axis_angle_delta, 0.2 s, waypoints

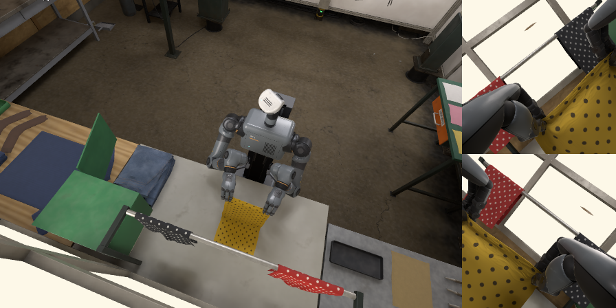R 524 -57 1157, 49 12 -86, 84 19 51, 0, tips 17 39 123, 24 49 125, 6 48 125, -13 47 121. L 510 140 1154, 50 -5 -87, -86 7 -50, 0, tips 16 -40 123, 24 -51 125, 6 -49 125, -13 -48 121. Base. Camera 922 53 2290, -49 -15 -86, -37 93 5

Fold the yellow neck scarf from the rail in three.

right position: 1.2 0.1 -1.7; rotation: 0.01 -1.00 -0.03 0.9; thumb: 0.6 3.8 -2.2; index: -0.2 -2.5 -1.4; middle: 0.0 -1.2 -0.8; ring: 0.0 0.0 0.0
left position: 1.1 0.1 -1.8; rotation: -0.07 -0.99 0.14 0.8; thumb: 0.6 -3.8 -2.2; index: -0.2 2.6 -1.4; middle: 0.0 1.4 -0.8; ring: 0.0 0.0 0.0
base: 0.0 0.0 0.0
